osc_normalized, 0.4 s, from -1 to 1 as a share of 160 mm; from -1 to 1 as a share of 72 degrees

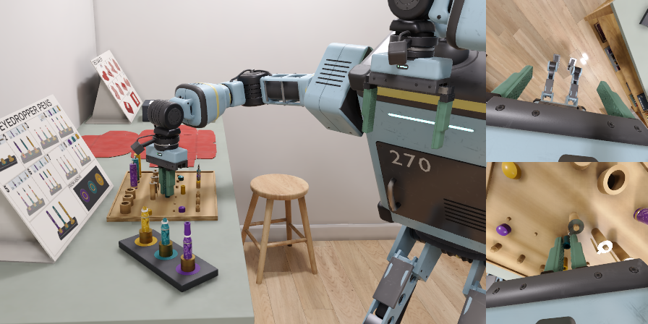R 355 -603 29, 1 0 -100, 13 -99 0, 12. L 363 41 326, 0 0 -100, 0 -100 0, 110. Base. Camera 1083 393 526, -68 -66 -32, -71 71 2

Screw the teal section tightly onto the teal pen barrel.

[0.005, 0.006, 0.235, -0.002, 0.002, 0.004, 0.84, 0.000, 0.000, 0.000, 0.000, 0.000, 0.000, -1.00, 0.000, 0.000, 0.000]
